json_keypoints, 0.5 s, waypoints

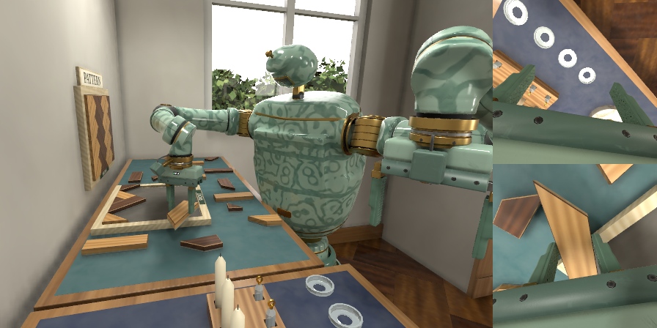R 503 -105 81, -2 -3 -100, 51 -86 2, 49. L 482 456 213, -1 0 -100, 0 100 0, 110. Base. Camera 895 521 378, -70 -68 -23, -70 71 3
{"right": {"points": [504.5, -101.4, 201.0, 485.1, -75.5, 80.5, 520.3, -134.4, 81.7]}, "left": {"points": [483.4, 455.8, 333.2, 481.9, 521.2, 213.4, 482.2, 391.2, 213.0]}, "base": [0.0, 0.0, 0.000]}

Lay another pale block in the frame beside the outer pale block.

{"right": {"points": [549.3, -206.6, 201.6, 520.8, -200.3, 81.6, 577.7, -214.5, 81.6]}, "left": {"points": [484.0, 455.1, 333.6, 482.7, 520.6, 213.8, 482.1, 390.6, 213.3]}, "base": [0.0, 0.1, 0.000]}
